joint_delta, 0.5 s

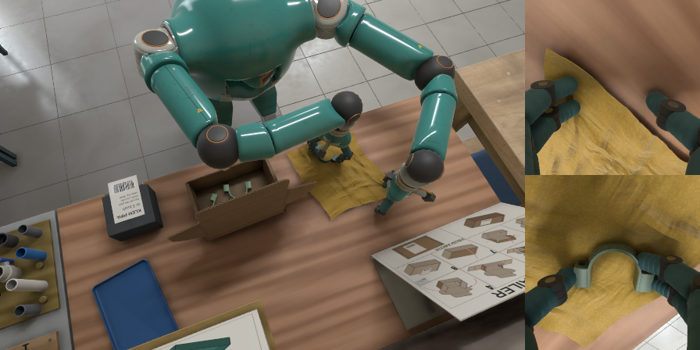R joints 131 20 -80 90 -83 86 57, 409 139 802, 2 0 -100, -76 -65 -2, 58, tips 0 -40 145, 12 28 146, -12 41 147. L joints 101 64 -54 87 -95 101 -5, 588 240 797, -1 1 -100, 64 -77 -1, 60, tips 0 39 146, 12 -38 146, -12 -37 147. Torso joints 305. Base. Camera 715 -180 1646, -33 13 -93, 33 94 1

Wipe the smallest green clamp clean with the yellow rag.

R494539504603503498563485t500535491i500483495m500472495 L480504500501497476491504t500500501i500493502m500502501 B500500500
